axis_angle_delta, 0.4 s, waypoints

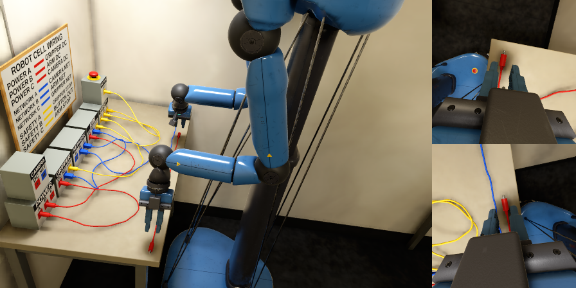R 266 -318 901, -1 -41 -91, -100 1 0, 22. L 266 279 901, 0 41 -91, 100 0 0, 22. Base. Camera 161 927 1711, -5 -81 -58, -99 -5 15

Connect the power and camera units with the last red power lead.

right position: 0.0 -1.0 -6.6; rotation: 0.53 -0.74 0.42 0.1
left position: 0.0 1.2 -6.6; rotation: -0.11 -0.56 0.82 1.0
base: 0.0 0.0 0.0
